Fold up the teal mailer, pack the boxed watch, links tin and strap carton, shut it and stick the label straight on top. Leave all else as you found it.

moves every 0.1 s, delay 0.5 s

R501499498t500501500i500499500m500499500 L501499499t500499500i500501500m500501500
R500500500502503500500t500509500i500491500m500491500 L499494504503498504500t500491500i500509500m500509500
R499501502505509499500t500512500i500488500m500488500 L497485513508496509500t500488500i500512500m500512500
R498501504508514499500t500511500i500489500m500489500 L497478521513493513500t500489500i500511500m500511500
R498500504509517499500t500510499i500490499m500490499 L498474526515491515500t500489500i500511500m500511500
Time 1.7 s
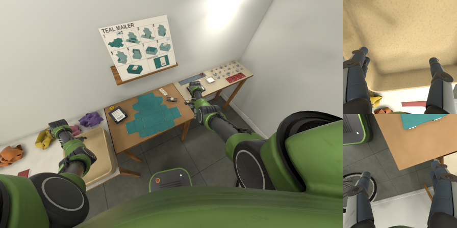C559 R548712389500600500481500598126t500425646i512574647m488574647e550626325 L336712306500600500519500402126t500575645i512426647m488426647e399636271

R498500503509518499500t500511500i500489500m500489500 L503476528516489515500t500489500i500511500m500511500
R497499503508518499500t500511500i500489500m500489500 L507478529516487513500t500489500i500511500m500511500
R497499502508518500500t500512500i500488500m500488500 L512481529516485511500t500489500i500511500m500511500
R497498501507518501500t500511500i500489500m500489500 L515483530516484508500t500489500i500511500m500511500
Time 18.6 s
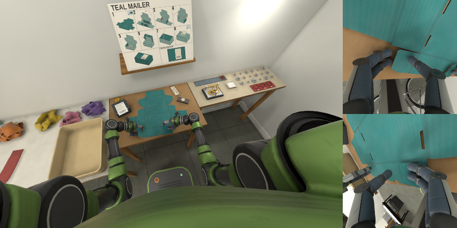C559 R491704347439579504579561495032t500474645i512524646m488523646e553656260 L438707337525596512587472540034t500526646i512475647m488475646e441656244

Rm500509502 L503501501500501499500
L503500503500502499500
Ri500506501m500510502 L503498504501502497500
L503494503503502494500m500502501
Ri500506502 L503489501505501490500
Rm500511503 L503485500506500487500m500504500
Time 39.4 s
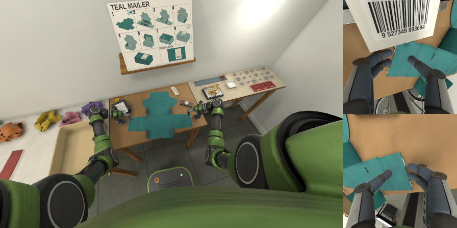C559 R543703370463593507591538483034t500474645i512525647m488525647e559653279 L413703359535593513587463531034t500526646i512475646m488475646e422645273

R492508498 L509508500
R491504498 L509504500
R492501499 L508501499
R495497499 L506497499
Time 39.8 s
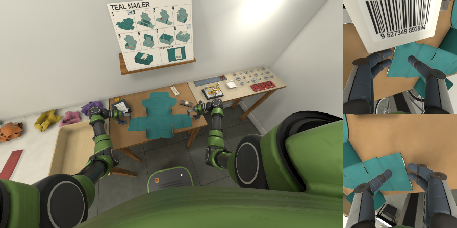C559 R542704370463593506591538483034t500474645i512525647m488525647e559653279 L414705359535593513587463531034t500526646i512475646m488475646e422645273

R497494499 L504494498500500499500
R498489499501500503500 L503490498501500497500
R499484499502500506500m500496499 L501484499502500494500m500504500
R499478498502500510500m500494499 L502478499503500490500i500501500m500506500
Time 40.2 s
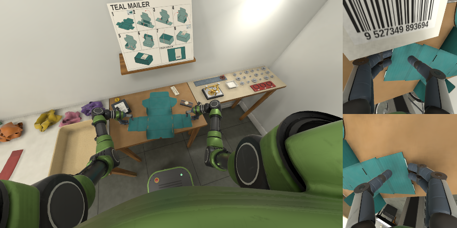C559 R539707369463593507591537483034t500474645i512525647m488525647e558653279 L416707360535593513587463531034t500526646i512475646m488475646e423645273

R498473498502500513500 L503473499504500488500
R494467497502500514500m500492498 L507467498504500487500i500502500m500508499
R489462497502500513500i500498499m500491498 L512462499504500488500m500510499
R482458497502500511500i500499500m500490498 L519458499504500489500m500511498
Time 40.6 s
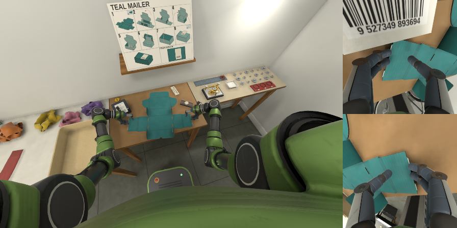C559 R538704369461592507590539484036t500474645i512526647m488529647e558654278 L417704360537592514586460531037t500526646i512474647m488471647e424646272

R476457497501500509500m500490498 L525456500503500491500m500512498
R469458496501500506500m500496499 L532458501m500505499
R463460496m500502501 L537460502m500498500
R456464495m500504501 L544465502m500496500
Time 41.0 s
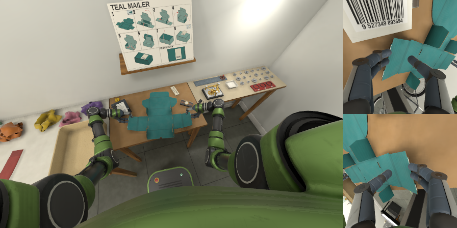C559 R537693369449585509584552485036t500474645i512525647m488529647e559654277 L419694360549586518581448529037t500526646i512475647m488470648e422646271

R455469495500500500500 L546469502m500496500
R470473496499500497500 L531473501499500503500
R488474498499500493500 L512474501498500507500
R501473501498500487500m500501500 L499473500496501513500
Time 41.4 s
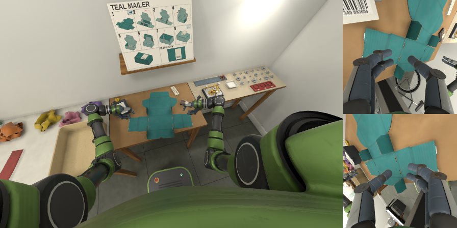C559 R527679368443581510580558486032t500474645i512525647m488521646e557654275 L429679360555581520577442528032t500526646i512475647m488479646e426648269

R500473501497500483500 L497473503494501517500
R483478499498500485500 L501479518495501514500
R465489496500500490500 L503489533498501510500
R456509493503500491500 L499504540502503509500
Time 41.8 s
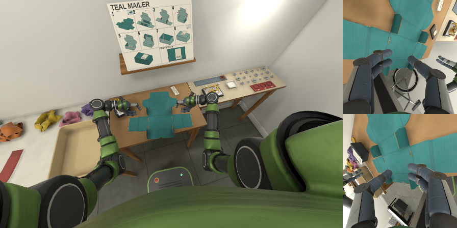C559 R516669367445583510582555485033t500474645i512525647m488524646e554654276 L440670361552583519578445528033t500526646i512475647m488475646e431649268

R456527491506499490500 L493516539504505512500
R460540489508499487500 L492523532505507515500
R463545489510498486500 L496526525506508517500
R465547489510498485500 L505528519506508517500
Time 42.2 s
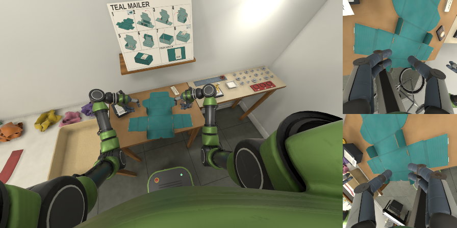C559 R513663367459591508590541484034t500474645i512525647m488525646e553653280 L439663365539591514586459530033t500526646i512475647m488475646e430647273

R466548489510498485500 L514531515506508517500
R468549490510498486500 L523534511506507517500
R471549491509499488500 L529537507506507517500
R479550493507499491500 L529539504505505514500
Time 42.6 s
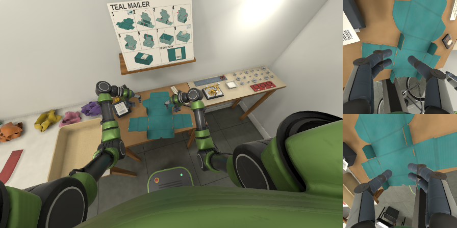C559 R498674364474595515595528488034t500474645i512525647m488525646e549654275 L437670378524596515594473522033t500526646i512475647m488475646e431641285

R488549495 L525538501504504510500
R496535497 L516527500503502506500
hold
L503504499
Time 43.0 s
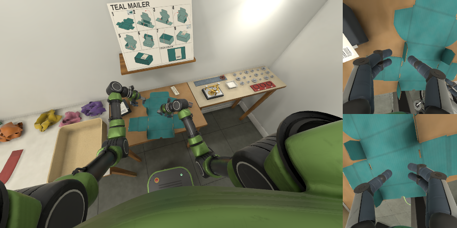C559 R488689362488596524599514492034t500474645i512525647m488525646e547655271 L441680383509598520598488513033t500526646i512475647m488475646e434641286

R500500499
hold
hold
R520493501497499501500 L491490488498500497500
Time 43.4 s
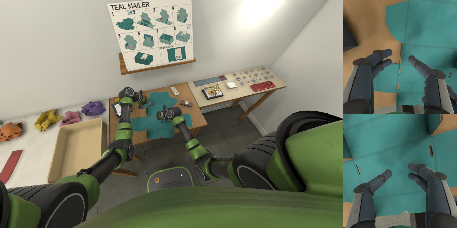C559 R484704361494596528599508493034t500474645i512525647m488525646e546655268 L449691384498597524600500508033t500526646i512475647m488475646e440643284

R540487503494497502500 L481484476495499494500
R556482504492497503500 L471485466493498492500
R561482504492496504500 L467494463493498491500
R563484504492496504500 L465506463493498491500
R564487505492496504500 L463514465493498492500
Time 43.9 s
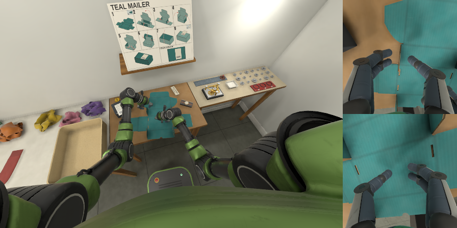C559 R484704361494596528599509493034t500474645i512525647m488525646e547655268 L449692384498597524600500508033t500526646i512475647m488475646e441643283

R565491505492496504500 L462520466493499493500
R565496505491496504500 L461522469493499493500
R565503505491496504500 L461523470494499493500
R562511504491496504500 L462523473494499493500
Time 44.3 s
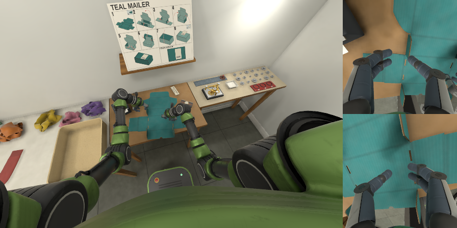C559 R499699362490597521599512495034t500474645i512525647m488525646e549655268 L441688375505598518599493510033t500526646i512475647m488475646e437645278

R552522504493497504500 L468527479495499495500
R538530502495498503500 L476530485496500496500
R521528501497499502500 L488526491497500498500
R508520500 L496518496
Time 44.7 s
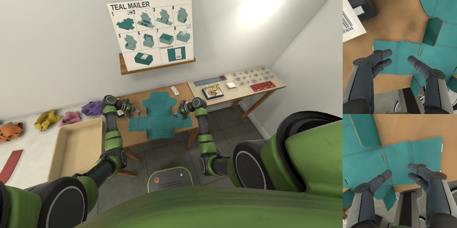C559 R521696364483598511599517499034t500474645i512525647m488525646e552655272 L429694363515598510598484513033t500526646i512475647m488475646e432647273

R501510499 L500509499
hold
hold
R499501499 Li500498501m500499501
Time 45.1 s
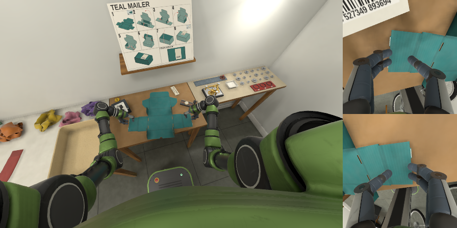C559 R539702365478598501598522501034t500474645i512525647m488525646e556653279 L417703355522598505596478515033t500526646i512475647m488475646e426646273

hold
Ri500501500
R497501499 L503501499
R493501499 L507501499i500497501m500498501
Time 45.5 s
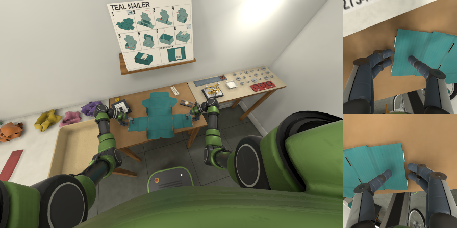C559 R541707365477597500597523501033t500474645i512525647m488525646e557653280 L416708355522597503596478515033t500526646i512476646m488476646e425646274

R490501499m500500501 L510501500
R489501498 L512501500
R492501498499500502500 L510501499500500497500
R496500499499500506500 L506501499501500494500
R499499499500500509500 L503500499501500491500i500501500m500502500
R500498499500500509500i500499500m500497500 L501498499502500491500i500502500m500504500
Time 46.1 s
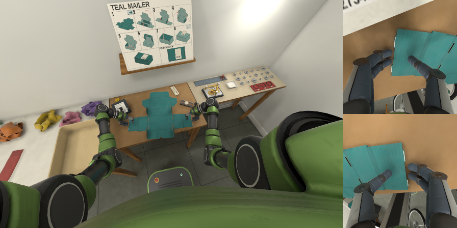C559 R540707365478597500597522501034t500474645i512526646m488525646e557653280 L417707355522598503596478515034t500526646i512474647m488474647e426646274

R500496499500500508500m500496500 L501497498501500492500m500505500
R500494499500500506500 L501495498501500494500i500503500m500506500
R499491499500500505500m500495499 L502491499501500495500i500503499m500506499
R499487499500500504500m500494499 L503487499m500507499
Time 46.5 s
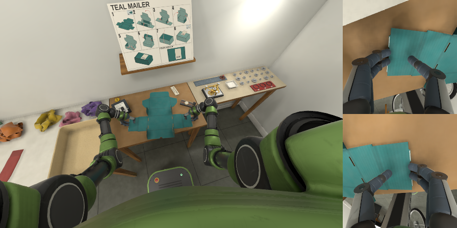C559 R538707365476597499597524501035t500474645i512526647m488528647e556653281 L419707355524597504596476515037t500526646i512473647m488471647e426646274

R498487498i500497500m500493499 L503487499501500497500i500504499
Rm500492498 L503491498i500504499m500508498
Ri500496499m500491498 Li500505499m500509498
R498498499 Lm500510498
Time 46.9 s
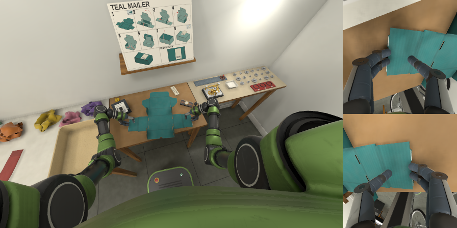C559 R538706365467594499594533501036t500474645i512527647m488528648e558653281 L419706355532594505593467515037t500526646i512473647m488471648e424645274

Ri500495499m500490498 Lm500510498
Rm500490497 Li500505499
R498498499500500502500i500495499m500489497 L503499499500500498500m500511497
R499495499500500509500 L503496499501500492500
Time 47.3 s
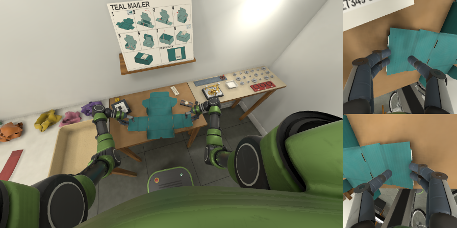C559 R538702365465594499594535502037t500474645i512527647m488529648e558653281 L419702355535594506593465514036t500526646i512473647m488472648e424646273

R500490498500500516500i500495499m500488497 L502491499502500485500m500512497
R500484498500501520500 L502484499503500480500i500505499m500512497
R498479498500501520500i500495499m500488497 L504479499503500480500m500513497
R493473498500500515500i500495499m500487497 L509472499502500485500
